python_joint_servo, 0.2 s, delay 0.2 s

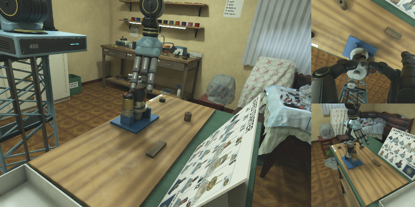R joints -11 28 1 122 -2 29 88, 591 112 210, 1 -1 -100, 28 -96 1, 26, tips 0 -27 157, 30 110 168, 0 23 159, -30 108 170. Torso joints 628. Base. Camera 913 -564 426, -35 86 -38, 91 41 10
arm.servo_j([-0.189, 0.496, 0.026, 2.130, -0.041, 0.509, 1.533])
arm.gripper.move(0.026)
arm.move_thumb(0.000, -0.027, 0.157)
arm.move_index(0.030, 0.110, 0.168)
arm.move_middle(0.000, 0.023, 0.159)
arm.move_ring(-0.030, 0.108, 0.170)
torso.move(0.628)
base.move(0.000, 0.000, 0.000)

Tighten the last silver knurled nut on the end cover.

arm.servo_j([-0.055, 0.507, 0.184, 2.124, -0.189, 0.520, 1.098])
arm.move_thumb(0.000, -0.026, 0.158)
arm.move_index(0.030, 0.124, 0.158)
arm.move_middle(0.000, 0.023, 0.160)
arm.move_ring(-0.030, 0.125, 0.157)
